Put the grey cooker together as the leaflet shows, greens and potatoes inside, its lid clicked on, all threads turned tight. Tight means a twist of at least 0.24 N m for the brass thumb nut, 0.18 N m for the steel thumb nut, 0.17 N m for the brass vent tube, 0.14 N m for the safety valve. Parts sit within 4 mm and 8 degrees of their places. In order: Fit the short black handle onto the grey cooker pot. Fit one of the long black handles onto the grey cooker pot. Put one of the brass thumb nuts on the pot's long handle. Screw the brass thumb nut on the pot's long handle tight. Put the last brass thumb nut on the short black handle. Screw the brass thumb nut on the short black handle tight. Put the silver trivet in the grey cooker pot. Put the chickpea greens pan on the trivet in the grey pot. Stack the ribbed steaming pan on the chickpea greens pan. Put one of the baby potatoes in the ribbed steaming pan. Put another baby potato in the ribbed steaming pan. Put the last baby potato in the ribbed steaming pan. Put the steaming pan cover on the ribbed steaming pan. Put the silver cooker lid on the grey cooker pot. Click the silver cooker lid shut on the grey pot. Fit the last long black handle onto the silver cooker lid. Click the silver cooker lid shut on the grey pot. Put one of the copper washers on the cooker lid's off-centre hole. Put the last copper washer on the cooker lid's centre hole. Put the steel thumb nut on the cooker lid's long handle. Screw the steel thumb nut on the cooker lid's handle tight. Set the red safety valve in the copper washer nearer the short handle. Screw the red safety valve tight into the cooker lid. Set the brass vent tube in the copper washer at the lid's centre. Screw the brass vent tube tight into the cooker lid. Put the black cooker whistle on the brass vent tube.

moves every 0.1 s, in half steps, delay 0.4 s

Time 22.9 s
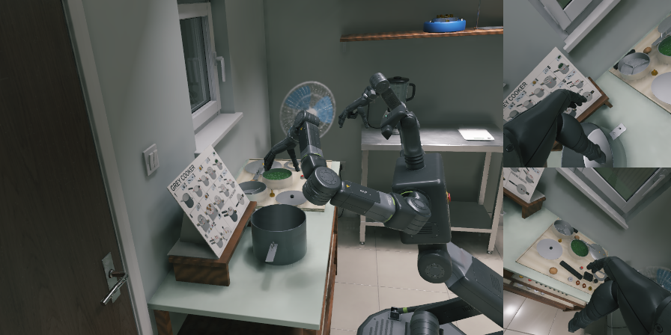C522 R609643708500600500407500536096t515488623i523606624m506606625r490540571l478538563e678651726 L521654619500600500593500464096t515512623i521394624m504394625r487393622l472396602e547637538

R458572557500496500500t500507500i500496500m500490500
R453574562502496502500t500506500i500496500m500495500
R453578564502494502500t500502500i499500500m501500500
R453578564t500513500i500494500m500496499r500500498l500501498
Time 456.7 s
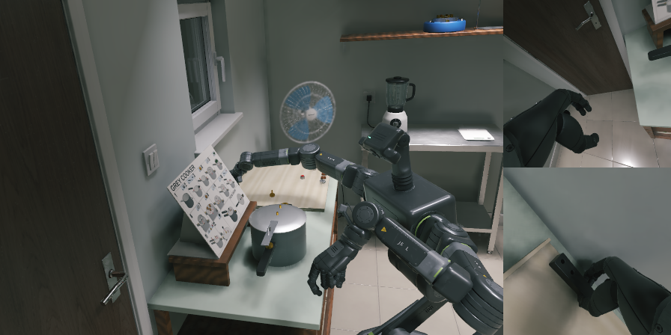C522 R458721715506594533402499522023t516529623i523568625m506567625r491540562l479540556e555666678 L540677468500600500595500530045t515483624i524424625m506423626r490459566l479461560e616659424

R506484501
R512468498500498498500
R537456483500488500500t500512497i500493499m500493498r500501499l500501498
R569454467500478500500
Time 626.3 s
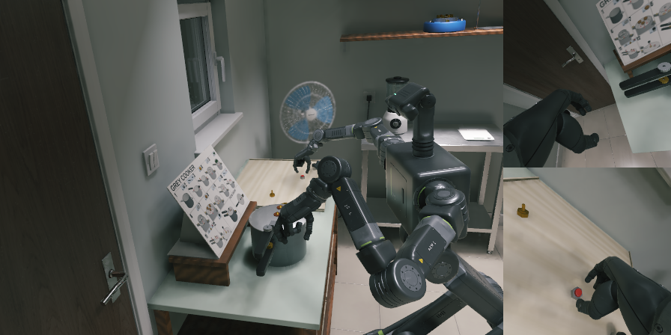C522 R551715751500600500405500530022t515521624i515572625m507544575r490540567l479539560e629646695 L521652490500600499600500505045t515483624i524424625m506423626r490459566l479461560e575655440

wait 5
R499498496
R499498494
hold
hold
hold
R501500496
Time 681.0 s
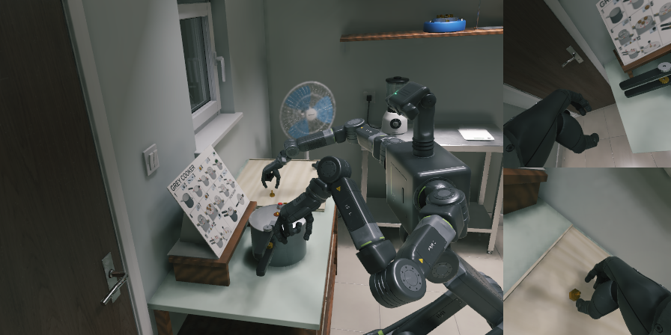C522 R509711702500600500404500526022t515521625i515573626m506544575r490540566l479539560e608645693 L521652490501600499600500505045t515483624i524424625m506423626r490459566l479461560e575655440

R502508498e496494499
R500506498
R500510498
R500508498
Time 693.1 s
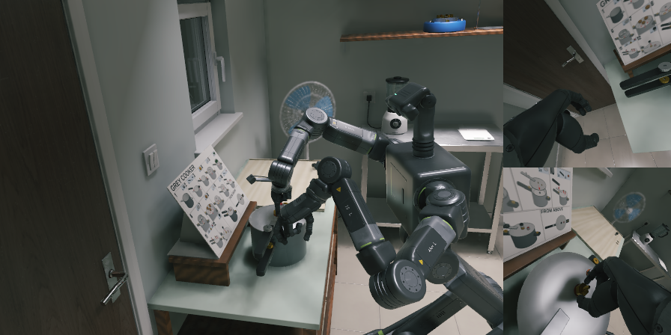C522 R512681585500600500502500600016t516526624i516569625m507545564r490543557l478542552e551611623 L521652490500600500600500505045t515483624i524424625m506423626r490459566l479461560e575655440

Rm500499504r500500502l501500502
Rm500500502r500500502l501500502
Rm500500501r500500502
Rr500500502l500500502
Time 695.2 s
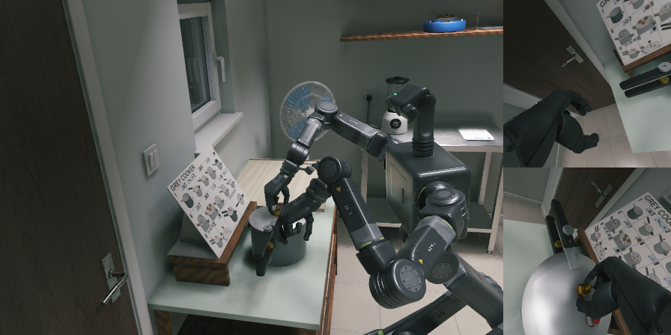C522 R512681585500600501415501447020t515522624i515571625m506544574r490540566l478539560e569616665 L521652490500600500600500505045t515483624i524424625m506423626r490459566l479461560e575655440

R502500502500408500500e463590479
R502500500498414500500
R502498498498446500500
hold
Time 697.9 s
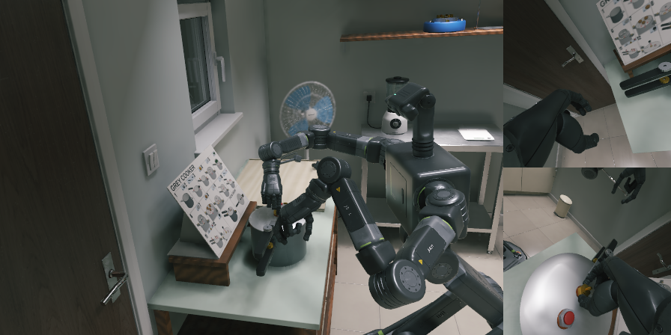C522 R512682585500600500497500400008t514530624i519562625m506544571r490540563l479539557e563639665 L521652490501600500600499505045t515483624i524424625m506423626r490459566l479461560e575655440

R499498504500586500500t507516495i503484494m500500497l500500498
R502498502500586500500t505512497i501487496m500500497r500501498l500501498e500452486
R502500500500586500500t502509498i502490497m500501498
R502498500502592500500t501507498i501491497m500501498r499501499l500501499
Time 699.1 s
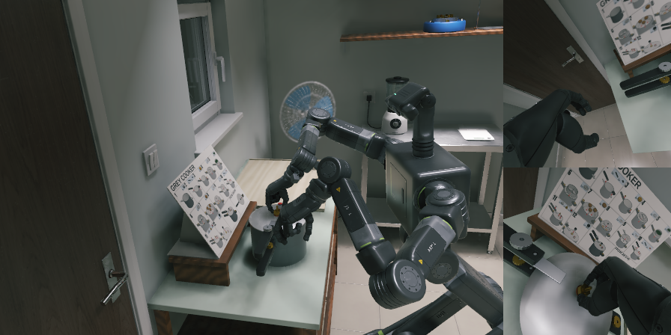C522 R512682585500600499405501533009t517530624i515563625m507545562r490542556l478542551e560620655 L521652490501600500600499505045t515483624i524424625m506423626r490459566l479461560e575655440

R504498503502610500500t500515496i502484495e490474412
R504496503502588500500t500508498i501492498
R504496503500548500500t501500500i500499500
R504498503500506500500t500499500i500501500
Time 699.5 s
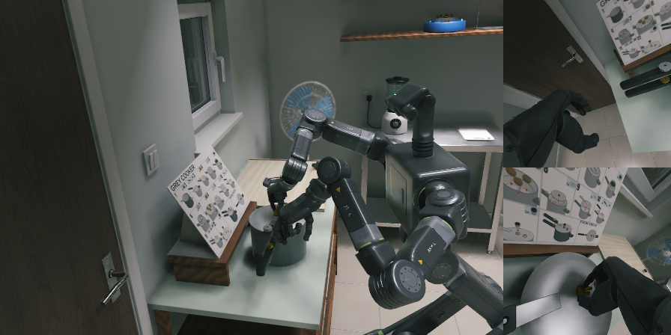C522 R512682585500600500457501590009t517530624i515563625m507545562r490543556l478542551e552615635 L521652490501600500600499505045t515483624i524424625m506423626r490459566l479461560e575655440

R504498503500474500500t500499500i500501500
R502498500498440500500t500499500i500502500
R502498500498408500500t500498500i500502500e520478549
R502498502498386502500t499495500i500505500m500499504r500498503l500499503
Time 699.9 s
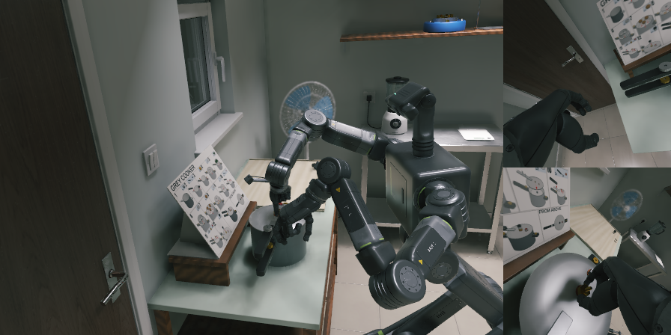C522 R512682585500600500506500600011t516529624i515564626m507545562r490543556l478542551e551613623 L521652490501600500600499505045t515483624i524424625m506423626r490459566l479461560e575655440

R502498502500378500500t499496500i500505499m500499506r500499503e533484585
R502496500500378500500m500500507r500498506l501498506
R504496501498378500500t499499500i500501500m500500506r500500504l500499504e543508601
R504498501498380500500m500500506r500499503l500500503
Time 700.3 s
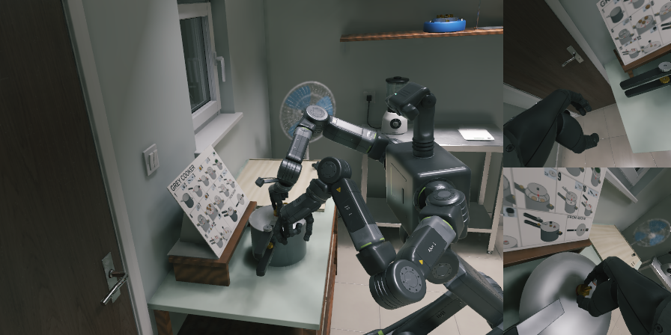C522 R512682585500600500458500591014t517527624i515567626m507545563r490543556l478542551e553611629 L521652490501600500600499505045t515483624i524424625m506423626r490459566l479461560e575655440

R504498503498384502500m500499503r500500502l500500502e549530600
R502498502498392502500m500500502r500500502e546524579
R502498502498406502500r500500502
R500498502498416500500r500500502l501500501
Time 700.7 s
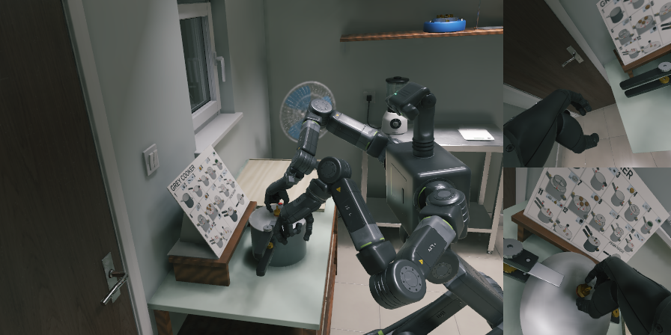C522 R512682585501600501404501527019t516523624i515571625m507544571r490541562l478540557e560609647 L521652490501600500600499505045t515483624i524424625m506423626r490459566l479461560e575655440

R500498502498422500500
R500496502498424500500r500499501
R500498500498424500500l500499501e492564517
R502498500498420500500e481590509 Le498504502
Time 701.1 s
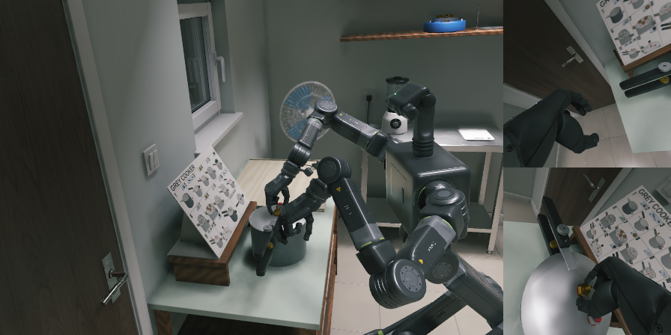C522 R512682585500600501411500455019t515523624i515571625m507543574r490541564l478540558e568614664 L521652490501600500600500505045t515483624i524424625m506423626r490459566l479461560e575655440

R502500502498412500500e469604494
R501498504498404500500e463588475
R502500502498426500500
hold
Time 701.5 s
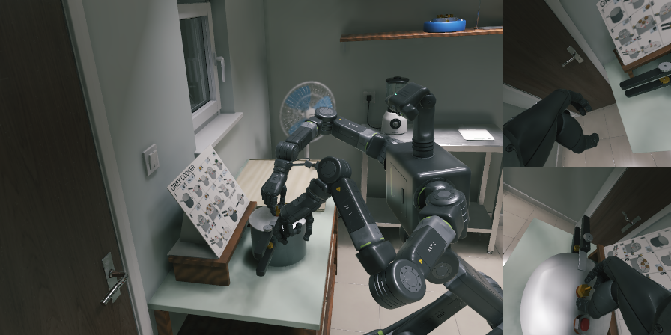C522 R512682585500600501447500415019t515523624i515571625m507544574r490540566l479539559e569623669 L521652490501600500600500505045t515483624i524424625m506423626r490459566l479461560e575655440

hold
R504496501502498500500
hold
R502498500500500500500
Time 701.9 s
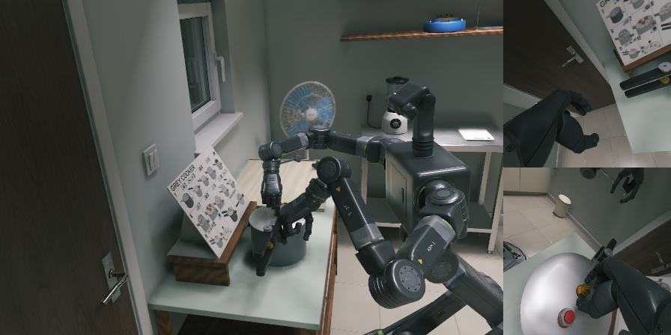C522 R512682585500600499499499400019t515523624i515571625m507544574r490540566l478539560e563640665 L521652490501600500600499505045t515483624i524424625m506423626r490459566l479461560e575656441

hold
hold
hold
R502500502500512500500t500504500i500496500
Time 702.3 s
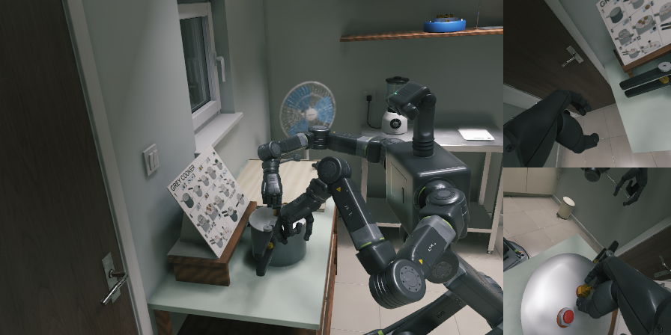C522 R512681585500600500501500400019t515523624i515571625m507544574r490540566l478539560e562640665 L521652490501600500600500505045t515483624i524424625m506423626r490459566l479461560e575656441

R502500500500520500500t500505500i500495500
R502498500500516502500i500495500
Rt500504500i500495500
R502498500t500503499i501496499
Rt501511497i502488496m500500498r500501498l500501498
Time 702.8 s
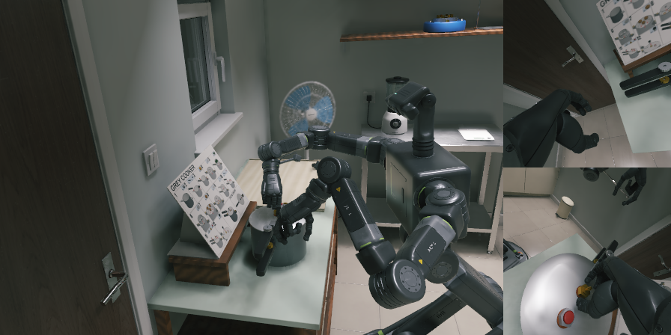C522 R512682585501600500498500400018t515524624i515570625m507544574r490540566l478539560e563640665 L521652490501600500600499505045t515483624i524424625m506423626r490459566l479461560e575656441

Rt501521493i503479492m500500497r500500497l501500497
R502498500500506500500t502526491i504475490m500500497r500500497l501501497
R502498502500536500500t502526490m500500497r500500497l501501497e516480516
R502498502502568500500t503526490i504475490m500500497r500500497
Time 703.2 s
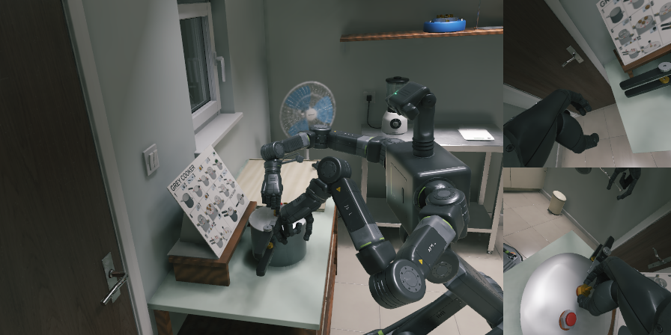C522 R512682585500600500490500400010t516529624i516564625m507544574r490540566l478539560e564640666 L521652490501600500600500505045t515483624i524424625m506423626r490459566l479461560e575656441

R504498501500584500500i502476490m500500497r500500497l500500498
R502498500500586500500t506525491i501475490m500500497r500500497l500500498
R502498500500586500500e506462499
R500498502500586500500t507521492i504478492m500500497r500501497l500501498e498456488
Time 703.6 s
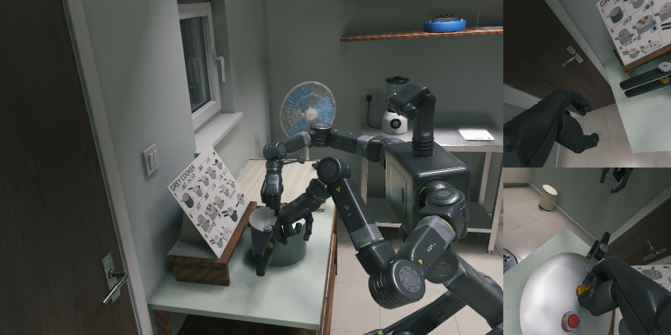C522 R512682585500600500474500403007t514531624i518563625m507544570r490540562l479540556e565638668 L521652490501600500600499505045t515483624i524424625m506423626r490459566l479461560e575656441

R502498502500590500500t504517494i503482494m500500497l500501498
R502498502500592500500t503512496i502486496e473468460
R502500500500602500500t502510497i501488496m500501498r499501499l500501499
R502500500502614500500t501509498i501489497l500501499e447468416
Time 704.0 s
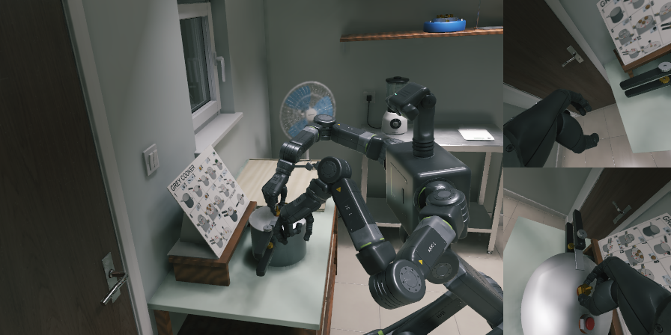C522 R512682585500600500424500435007t515531624i515563625m507544566r490540559l479540553e569631670 L521652490501600500600499505045t515483624i524424625m506423626r490459566l479461560e575656441

R502498500502622500500r499502499
R502498502502626498500t500513496i502485495e446478394
R502500502500626498500t500514495e454484393
R504500503502626498500t500515495i502485495e471458387
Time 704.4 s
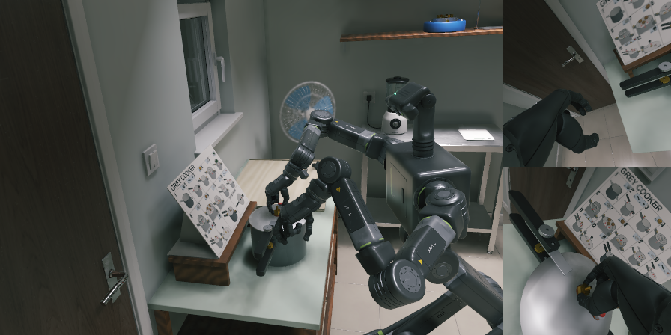C522 R512682585500600499400500498008t517531624i516564625m507544563r490541557l478542551e564624663 L521652490501600500600499505045t515483624i524424625m506423626r490459566l479461560e575656441

R504500503502624500500t501516495e488440383
R503498505502624500500t501519494i503482494e494452394
R504496503500596500500t500509498i501491498
R504496503500548500500t499500500i500501500
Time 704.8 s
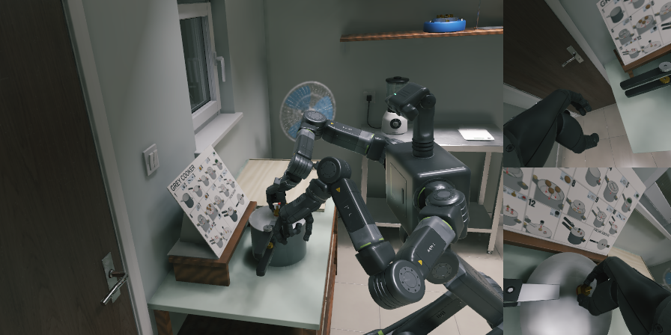C522 R512682585500600499435501576009t517530624i515563625m507545563r490543556l478542551e553619642 L521652490501600500600499505045t515483624i524424625m506423626r490459566l479461560e575656441

R504498503500502500500t500499500
R504498503500472500500t500498500i500502500
R502496502498438500500t500498500i500502500
R502498502498404500500t500497500i500503500e522474549
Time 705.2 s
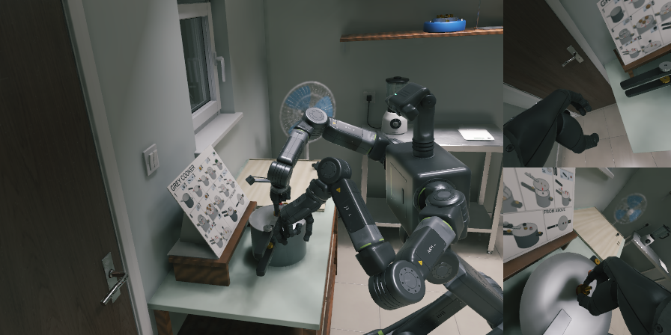C522 R512682585500600500504500600009t517530624i515564625m507545563r490543556l478542551e551611623 L521652489501600500600499505045t515483624i524424625m506423626r490459566l479461560e575656441

R502498502500384500500i500503500
R502498500500378500500
R502498500498378500500e537498598
R502498500498378502500t499499500i500501500m500499505r500498504l501498503
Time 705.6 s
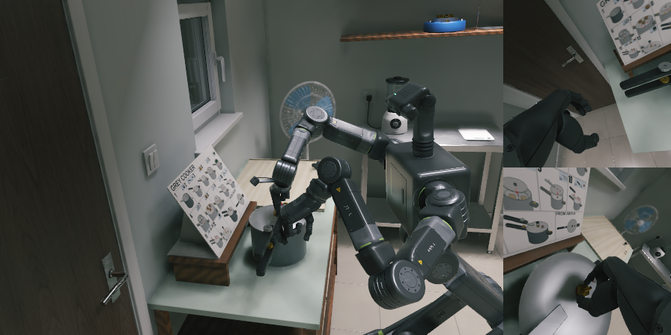C522 R512682585500600500476500597013t517527624i515566625m507545563r490543556l478542551e552611625 L521652490500600500600500505045t515483624i524424625m506423626r490459566l479461560e575656441

R504496501498380502500t499498500i500502500m500498507r500499504l501497504e546522605
R504496501498384500500m500498508r500498507l500499504
R502496502498394500500t499499500m499500506l500499502e544526579
R502498502498408502500t499499500m499501504r500500503l500500502e535520555
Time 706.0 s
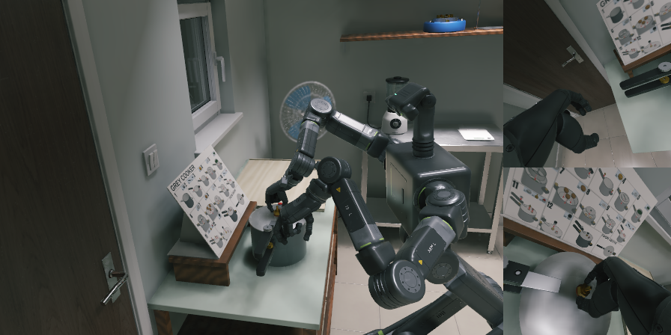C522 R512682585501600500411501545017t517525624i515569625m507545563r490543556l478542551e558607642 L521652490500600500600500505045t515483624i524424625m506423626r490459566l479461560e575656441

R500498502496420501500m500500502r500500502
R500498500496424499500m500500502r500500502l501500502
R500498502498424500500e500554526
R500496502498426500500m500501501r500500502l500500502e491578523
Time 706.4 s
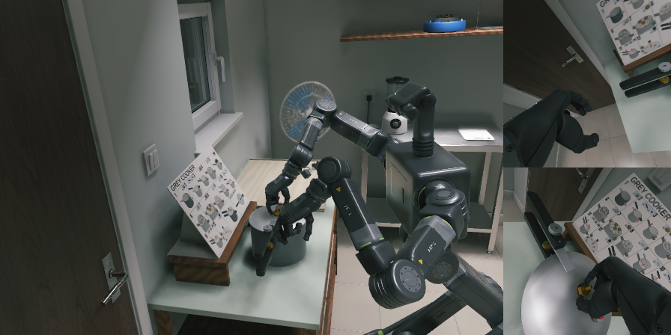C522 R512682585501600501405501468018t516523624i515571625m506543572r490540563l478540556e567612661 L521652490501600500600499505045t515483624i524424625m506423626r490459566l479461560e575656441

R502498502498424500500l500500502e482594514 Le498504502
R502498502500414500500e470600496 Le502496498
R502498502500404502500e459596472
R504500501498422500500
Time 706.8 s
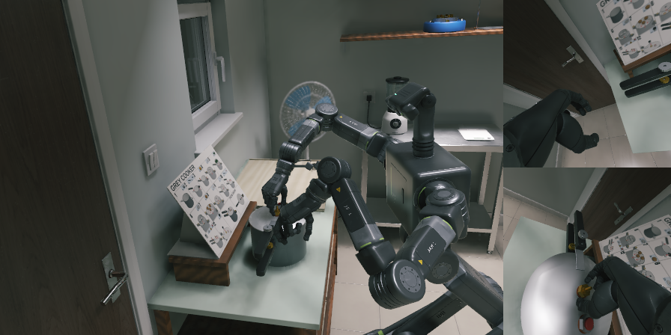C522 R512682585500600501436501423019t515523624i515571625m506543574r490540565l479539558e570619668 L521652490501600500600500505045t515483624i524424625m506423626r490459566l479461560e575656441

R502498498498462500500
R502496500
hold
hold
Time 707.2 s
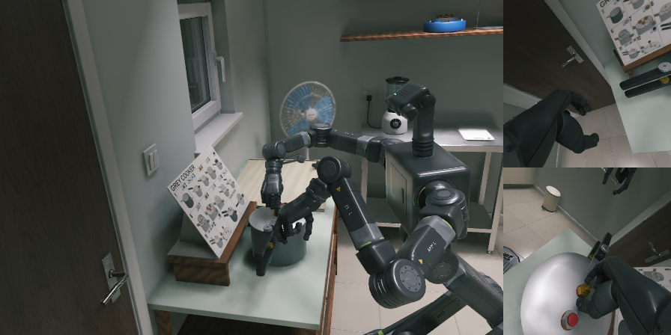C522 R512682585500600500491500400019t515523624i515571625m506544574r490540566l478539559e564638667 L521652490500600500600500505045t515483624i524424625m506423626r490459566l479461560e575655440

hold
hold
hold
hold
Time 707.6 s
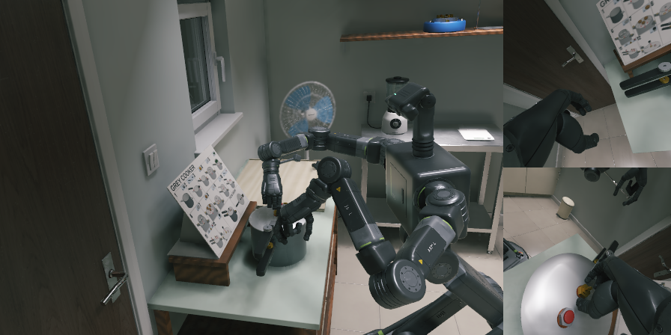C522 R512682585500600500500500400019t515523624i515571625m506544574r490540566l478539559e562641665 L521652490500600500600500505045t515483624i524424625m506423626r490459566l479461560e575655440

R502498500500508500500t500503500i500498500
R502500500500516500500t500504500i500496500
R502500502500514500500t500504500
Rt500504500i500496500
Rt500503500i500496500
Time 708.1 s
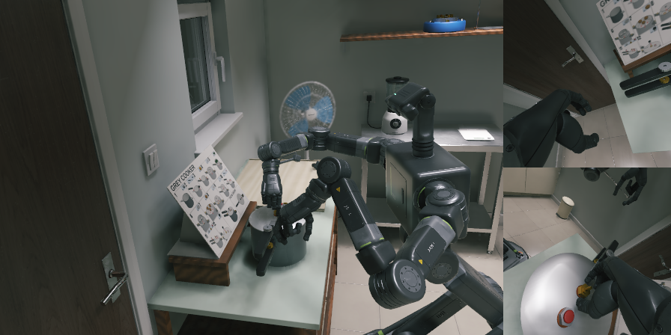C522 R512682585500600500500500400019t515523624i515571625m506544574r490540566l478539559e562641665 L521652490501600500600499505045t515483624i524424625m506423626r490459566l479461560e575655440

Rt500501500i500498500
Rt500509497i501490497m500500498r500500498l501500499
R502498500t501519494i503481493m500500497r500500497l501500497
Rt502525490i504474489m500500497
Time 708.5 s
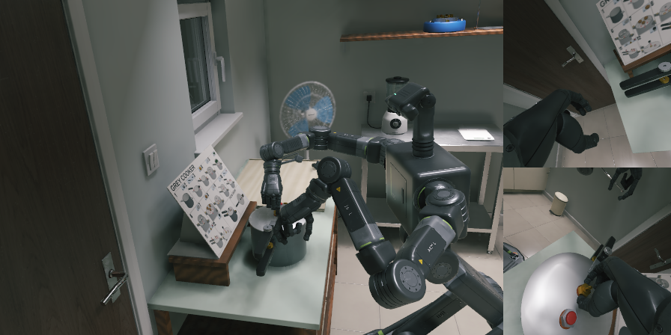C522 R512682586501600500492500400013t516527624i515567625m506544574r490540566l478539559e563641666 L521652490501600500600500505045t515483624i524424625m506423626r490459566l479461560e575655440

R502496500500506502500t502524491i504476490m500500497r500500497l501500497
R502496500502536502500t503525491i505475490m500500497r500500497e516482516
R502498500502570500500m500500497l501500498
R504498501500588500500m500500497r500500497l500500498
R506498499498588500500t508524491m500500497l500500498e518466515
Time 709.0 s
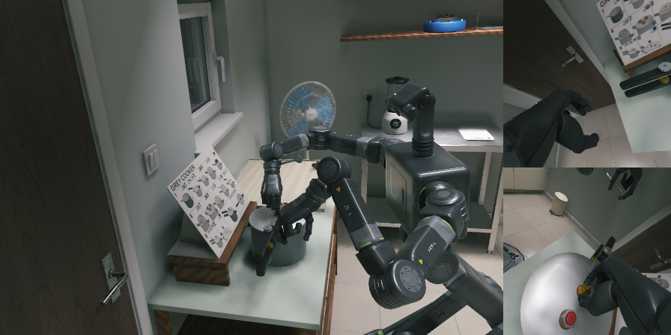C522 R512682585501600500492500400008t516531623i515564624m507544572r490540564l479539557e563641666 L521652490501600500600499505045t515483624i524424625m506423626r490459566l479461560e575655440

R505496497500586500500t512523491i491478490m500500497r500501497l500500498
R505496497500588500500t516523491i491478489m500500497r500501497l500501498e496456485
R503496496500592502500t517523491i491477489m500500497
R500498498500592502500t518523490m500501498r500501498
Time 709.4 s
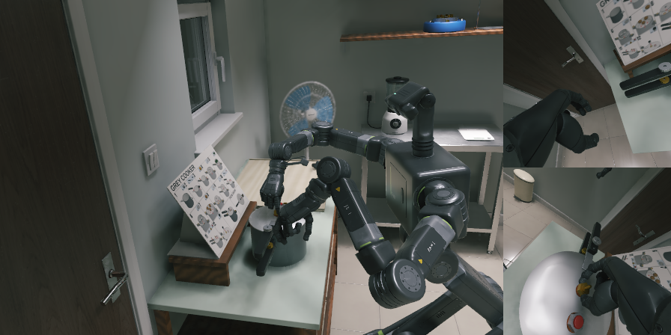C522 R512682586500600501453501412003t509533623i529559624m507544568r490540561l479539554e567637670 L521652490501600500600499505045t515483624i524424625m506423626r490459566l479461560e575655440

R500498500502604500500t515522491i498478491l500501499e456474439
R502498500502616498500t509517494i499484494m500501499r500501499
R502498498502622500500t501511496i499489496r500501499l500501499e441472399
R501498496502626500500t496508498i499493498r499502499
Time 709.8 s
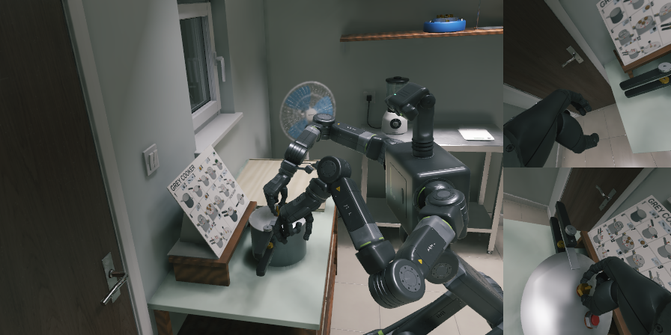C522 R512682585500600500411500455006t512532623i522562625m507544564r490541557l479540552e567629668 L521652490500600500600500505045t515483624i524424625m506423626r490459566l479461560e575655440

R501498496502628500500t495507498i500494498e453470383
R502500500502626498500t498512497i501491497e474438379
R504498503502626498500t501515496i502487496e492420378
R503496505502626500500t502516495i502485495e496446393
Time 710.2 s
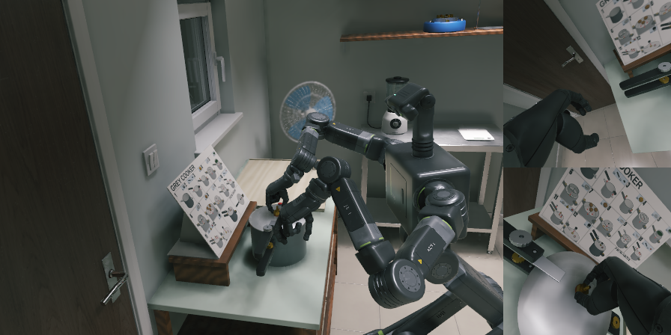C522 R512682586501600499405501531008t523531624i516563625m507545563r490542556l478541551e558624654 L521652490501600499600499505045t515483624i524424625m506423626r490459566l479461560e575656441

R502496502502592500500t501507498i501493498
R502496502500544498500t499499500i500501500
R501496504500500500500t500498500i500501500
R504496503500468500500t500498500i500502500e507486507
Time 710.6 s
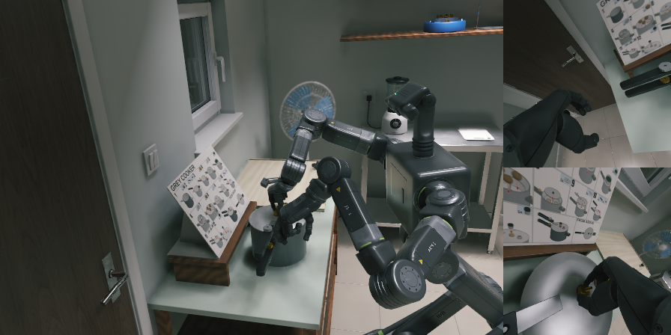C522 R512682585500600499465501594009t517530624i515563625m507545562r489543556l478542550e552613631 L521652490500600500600500505045t515483624i524424625m506423626r490459566l479461560e575655440

R504496501500434500500t500498500i500502500
R502498500500402500500t500497500i500504500
R502498502498384500500e528478574
R502498502498378500500
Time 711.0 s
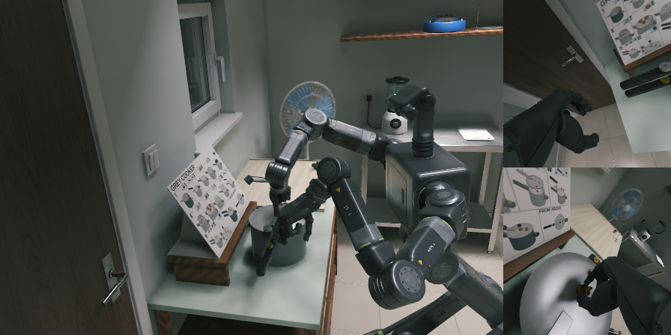C522 R511682585500600500504500600012t517528624i515565625m507545562r489543556l478542550e551612623 L521652490501600500600499505045t515483624i524424625m506423626r490459566l479461560e575655440

R504498503498378500500t499498500m500499504r500499502l500499501e539496598
R504498501498378500500i500501500m500499506r500498506l501498505
R504498501498382502500m500500506r500499504l501499504e545526603
R502498502498386502500t499499500m500500506r501497504l500500504
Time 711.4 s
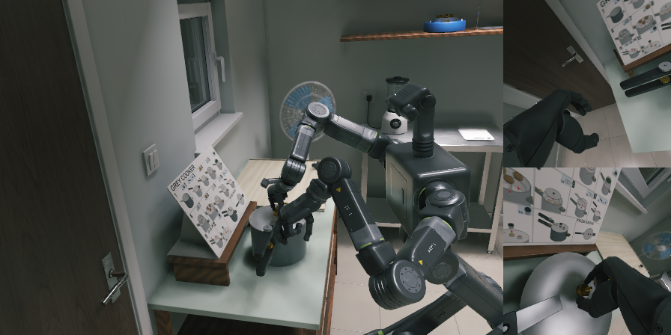C522 R511682585500600500445500583016t517525624i515568625m507545562r489543556l478542550e555607632 L521652490500600500600500505045t515483624i524424625m506423626r490459566l479461560e575655440

R502498502498394502500i500501500m500500505r501498504l500499504e542524574
R502498502498408500500m500499504l501499504
R502496502498420500500m500500502r500500502l501499503
R502498502498424500500m500500502r500500502
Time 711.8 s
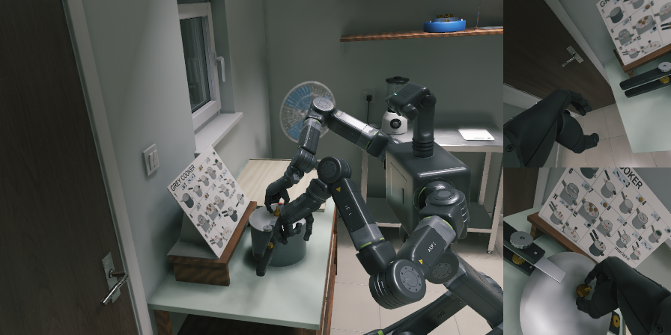C522 R512682585501600500401501513018t516524624i515570625m507544568r490542560l478540554e563609653 L521652490501600500600500505045t515483624i524424625m506423626r490459566l479461560e575655440

R500498500498426502500l500500501e500554526
R500498500498426502500e487582520
R502498502498424500500r499501501e480596511
R501498504500414500500e471598494
